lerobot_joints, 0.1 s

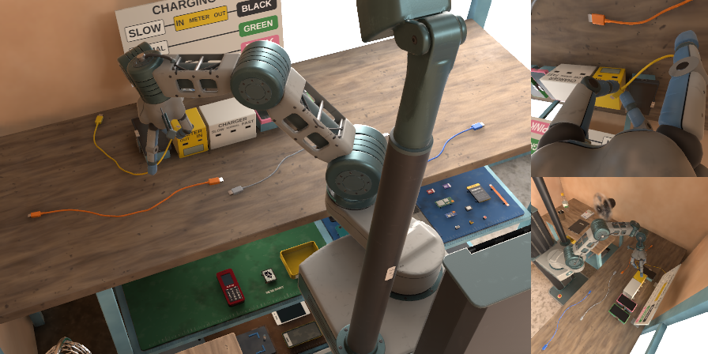R joints -14 -41 39 72 46 66 -32, 580 319 114, 20 -22 -95, 73 69 -1, 8, tips 0 -13 158, 110 0 149, 0 14 158, -109 0 149. Torso joints 582. Base. Camera -489 534 1123, 62 -26 -74, -38 -92 0
{"j1.pos": -13.6, "j2.pos": -41.1, "j3.pos": 39.2, "j4.pos": 71.7, "j5.pos": 46.2, "j6.pos": 66.1, "j7.pos": -31.9, "grip.pos": 5, "thumb_x.pos": 0.0, "thumb_y.pos": -13.2, "thumb_z.pos": 157.8, "index_x.pos": 109.8, "index_y.pos": 0.0, "index_z.pos": 149.2, "middle_x.pos": 0.0, "middle_y.pos": 14.2, "middle_z.pos": 157.9, "ring_x.pos": -109.4, "ring_y.pos": 0.0, "ring_z.pos": 149.2, "t1.pos": 582.1, "forward.pos": 0.0, "left.pos": 0.0, "turn_left.pos": 0.0}

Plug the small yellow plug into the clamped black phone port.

{"j1.pos": -12.3, "j2.pos": -40.7, "j3.pos": 39.6, "j4.pos": 72.2, "j5.pos": 45.0, "j6.pos": 64.2, "j7.pos": -33.2, "grip.pos": 0, "thumb_x.pos": 0.0, "thumb_y.pos": -9.1, "thumb_z.pos": 156.2, "index_x.pos": 110.1, "index_y.pos": 0.0, "index_z.pos": 148.9, "middle_x.pos": 0.0, "middle_y.pos": 7.9, "middle_z.pos": 155.0, "ring_x.pos": -109.4, "ring_y.pos": 0.0, "ring_z.pos": 149.2, "t1.pos": 582.1, "forward.pos": 0.1, "left.pos": 0.0, "turn_left.pos": 0.0}
